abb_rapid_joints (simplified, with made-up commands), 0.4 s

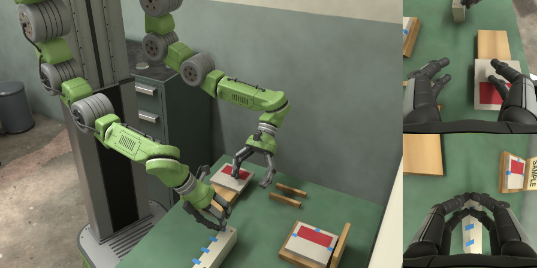R joints -7 8 46 40 49 -83 2, 651 -22 867, 34 45 -82, 81 30 50, 0, tips 18 -5 146, 18 8 146, -18 6 146, -18 -8 148. L joints 18 -6 62 30 77 -103 32, 565 167 863, 24 -66 -71, -94 -35 1, 76, tips 18 46 147, 18 -46 147, -18 -47 147, -18 46 147. Torso joints 742. Base. Camera 1236 -529 1633, -67 51 -53, 62 79 -2
T_ROB_R: MoveAbsJ [-7.3,8.2,45.7,39.8,49.4,-82.8,2.1], v10, fine, tool0;
T_ROB_R: g_MoveTo 0.0;
T_ROB_R: Set_thumb [18.4,-5.2,146.2];
T_ROB_R: Set_index [18.4,7.6,145.9];
T_ROB_R: Set_middle [-18.4,6.0,145.7];
T_ROB_R: Set_ring [-18.4,-8.2,147.5];
T_ROB_L: MoveAbsJ [17.8,-6.1,62.5,29.7,77.5,-103.3,31.8], v10, fine, tool0;
T_ROB_L: g_MoveTo 75.9;
T_ROB_L: Set_thumb [18.4,46.1,146.7];
T_ROB_L: Set_index [18.4,-45.7,146.6];
T_ROB_L: Set_middle [-18.4,-46.6,146.7];
T_ROB_L: Set_ring [-18.4,46.5,146.5];
Set_torso [741.7];
Set_base [0.0,0.0,0.0];

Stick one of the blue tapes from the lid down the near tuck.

T_ROB_R: MoveAbsJ [-7.5,8.0,47.2,40.0,49.6,-84.5,3.7], v30, fine, tool0;
T_ROB_R: Set_thumb [18.4,-2.6,145.0];
T_ROB_R: Set_index [18.4,3.7,144.0];
T_ROB_R: Set_middle [-18.4,2.4,144.2];
T_ROB_R: Set_ring [-18.4,-0.3,144.1];
T_ROB_L: MoveAbsJ [17.9,-6.5,62.1,30.2,77.2,-102.5,30.8], v10, fine, tool0;
T_ROB_L: g_MoveTo 76.3;
T_ROB_L: Set_thumb [18.4,46.6,146.7];
T_ROB_L: Set_index [18.4,-46.7,146.9];
T_ROB_L: Set_middle [-18.4,-46.7,146.7];
T_ROB_L: Set_ring [-18.4,41.8,146.7];
